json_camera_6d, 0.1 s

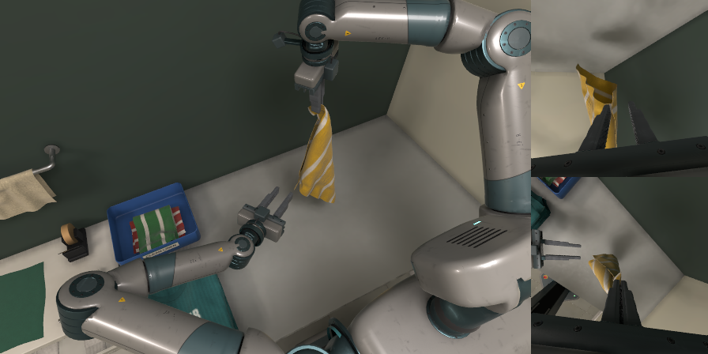R 135 -185 833, 14 45 88, 50 -80 33, 2. L 54 54 994, 47 -53 71, -88 -36 32, 36. Base. Camera 1119, -4 -61 -79
{"right": {"position": [0.135, -0.185, 0.833], "rotation": [-0.856, -0.389, 0.341, 0.496, -0.802, 0.331], "gripper": 0.002}, "left": {"position": [0.054, 0.054, 0.994], "rotation": [-0.082, 0.772, 0.630, -0.877, -0.356, 0.322], "gripper": 0.036}, "base": [0.000, 0.000, 0.000]}

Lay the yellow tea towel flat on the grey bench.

{"right": {"position": [0.135, -0.186, 0.832], "rotation": [-0.805, -0.450, 0.387, 0.571, -0.764, 0.299], "gripper": 0.004}, "left": {"position": [0.057, 0.051, 0.996], "rotation": [-0.097, 0.785, 0.612, -0.885, -0.349, 0.307], "gripper": 0.036}, "base": [0.000, 0.000, 0.000]}
